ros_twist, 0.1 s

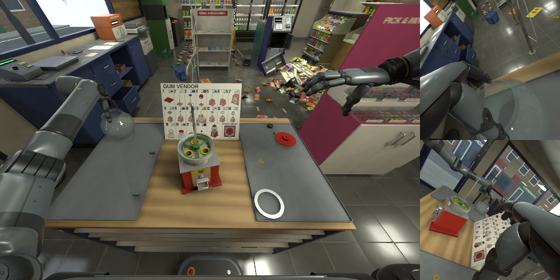R 518 -361 341, 8 39 -92, 18 90 40, 96, tips 17 -31 110, 31 123 112, 6 125 113, -20 125 109. L 736 510 151, 0 -3 -100, -97 -25 1, 93, tips 16 8 123, 29 -101 124, 6 -102 125, -17 -94 121. Base. Head 0 46. Camera 131 0 580, 70 0 -72, 0 -100 0

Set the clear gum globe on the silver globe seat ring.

right_twist: {linear: {x: 0.000, y: 0.000, z: 0.000}, angular: {x: 0.00, y: 0.00, z: 0.00}}
right_gripper: {position: 0.096}
right_thumb: {thumb_x: 0.000, thumb_y: 0.000, thumb_z: 0.000}
right_index: {index_x: 0.000, index_y: 0.000, index_z: 0.000}
right_middle: {middle_x: 0.000, middle_y: 0.000, middle_z: 0.000}
right_ring: {ring_x: 0.000, ring_y: 0.000, ring_z: 0.000}
left_twist: {linear: {x: -0.005, y: -0.004, z: 0.012}, angular: {x: 0.00, y: 0.00, z: 0.00}}
left_gripper: {position: 0.078}
left_thumb: {thumb_x: 0.000, thumb_y: 0.000, thumb_z: 0.000}
left_index: {index_x: 0.000, index_y: 0.000, index_z: 0.000}
left_middle: {middle_x: 0.000, middle_y: 0.000, middle_z: 0.000}
left_ring: {ring_x: 0.000, ring_y: 0.000, ring_z: 0.000}
cmd_vel: {linear: {x: 0.000, y: 0.000}, angular: {z: 0.00}}
head: {pan: 0.00, tilt: 0.00}
